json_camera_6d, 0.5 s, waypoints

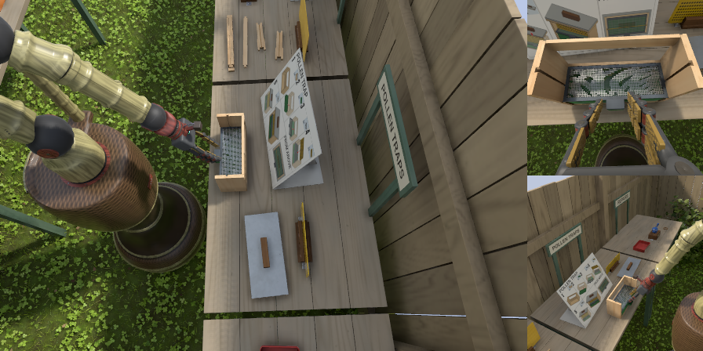R -185 -90 1188, 55 31 78, 3 92 -39, 51. Base. Camera 1990, -4 -39 -92
{"arm": {"position": [-0.185, -0.090, 1.188], "rotation": [0.836, -0.237, -0.496, 0.030, 0.920, -0.390], "gripper": 0.051}, "base": [0.000, 0.000, 0.000]}

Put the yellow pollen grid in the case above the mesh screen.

{"arm": {"position": [-0.171, -0.082, 1.116], "rotation": [0.782, -0.157, -0.603, -0.120, 0.912, -0.393], "gripper": 0.026}, "base": [0.000, 0.000, 0.000]}
